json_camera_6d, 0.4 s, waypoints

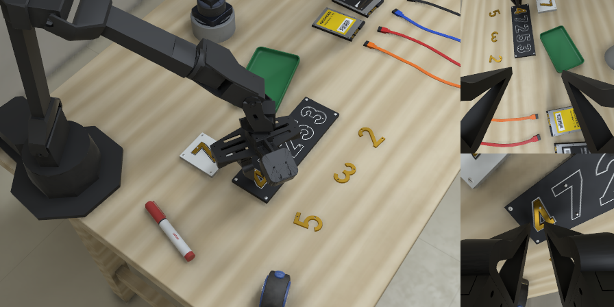R 50 38 968, 8 64 76, 92 -35 19, 18. L 223 -297 1021, -40 85 34, -67 -52 53, 66. Camera 1645, -5 -58 -81
{"right": {"position": [0.050, 0.038, 0.968], "rotation": [-0.392, -0.684, 0.616, 0.916, -0.352, 0.193], "gripper": 0.018}, "left": {"position": [0.223, -0.297, 1.021], "rotation": [-0.633, 0.014, -0.774, -0.665, -0.521, 0.535], "gripper": 0.066}}

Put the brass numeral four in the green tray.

{"right": {"position": [0.049, 0.040, 0.973], "rotation": [-0.387, -0.688, 0.614, 0.918, -0.349, 0.187], "gripper": 0.009}, "left": {"position": [0.223, -0.297, 1.021], "rotation": [-0.633, 0.014, -0.774, -0.665, -0.521, 0.535], "gripper": 0.066}}
